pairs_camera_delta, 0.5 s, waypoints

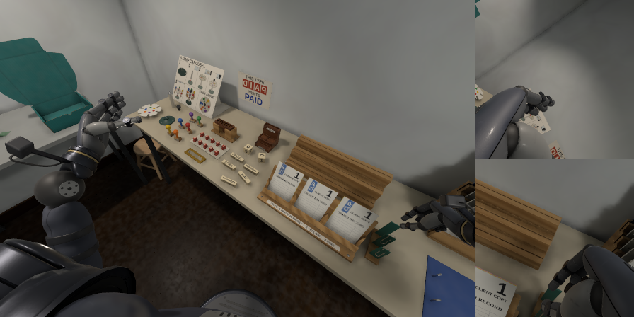R 481 180 508, -27 52 81, 63 -54 56, 5, tips 15 32 125, 15 61 126, 6 44 74, -10 41 66, -22 40 59. L -283 -128 449, 74 -59 32, 68 62 -39, 96, tips 15 12 123, 21 -106 124, 4 -106 125, -13 -107 122, -28 -104 102. Camera 683, 0 -68 -74

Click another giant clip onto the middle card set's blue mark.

R: position x=+13 y=+60 z=+50 rotation rx=+0.4 ry=+0.3 rz=-0.2 grip=-1 thumb thumb_x=+0 thumb_y=+1 thumb_z=+0 index index_x=+0 index_y=+0 index_z=+0 middle middle_x=+0 middle_y=+0 middle_z=+0 ring ring_x=+0 ring_y=+0 ring_z=-1 little little_x=+0 little_y=+0 little_z=+0 | L: position x=+0 y=+0 z=+1 rotation rx=-0.1 ry=+0.0 rz=+0.0
